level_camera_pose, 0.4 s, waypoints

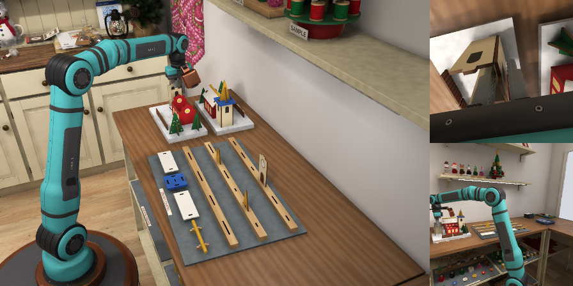R -172 789 1662, 0 100 0, 92 0 39, 17. Base. Camera 893, -1 54 84, 100 2 0
R457697666500600500592500539017 B500500500

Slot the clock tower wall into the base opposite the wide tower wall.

R457686665500600499592500539017
